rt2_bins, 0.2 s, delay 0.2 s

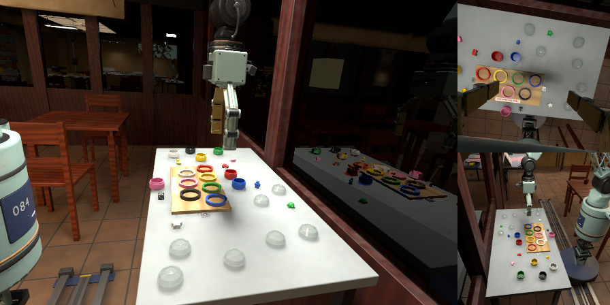R 639 45 190, 0 -2 -100, 0 -100 2, 176. Base. Camera 487 -642 385, 23 92 -31, 97 -22 7

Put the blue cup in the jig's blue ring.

0 130 146 124 128 128 128 0 128 128 128
